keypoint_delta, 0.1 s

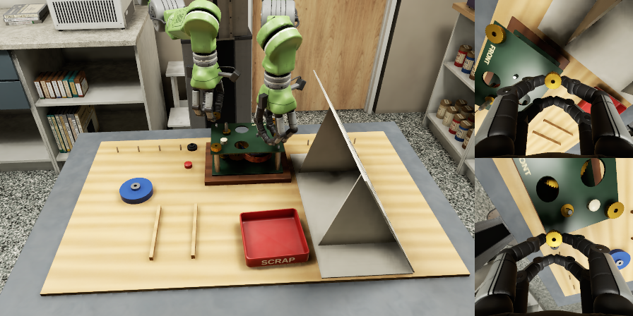R -85 556 917, 0 100 0, -30 0 -95, 19, tips 18 -17 146, 18 18 146, -18 5 141, -18 -5 142. L 83 556 795, 0 100 0, 61 0 -79, 19, tips 18 16 146, 18 -19 146, -18 -5 142, -18 5 142. Base. Camera 698, -1 61 79, 100 2 0

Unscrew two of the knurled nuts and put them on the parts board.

R501497500495500486504500515t500523489i500469484m500482490r500518490 L500497501492501511509501488t500478490i500532484m500518489r500482489 B500500500
